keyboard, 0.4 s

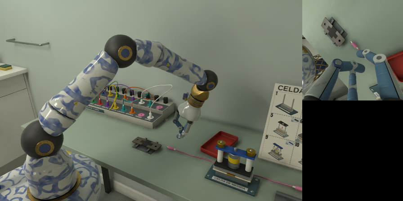R 86 530 853, -38 91 15, 84 41 -34, 24, tips 0 21 119, 17 9 146, -17 9 147. Base. Camera 626, -2 41 91, 100 5 0

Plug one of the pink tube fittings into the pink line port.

> d6 f33 s11 i3 e11 j6
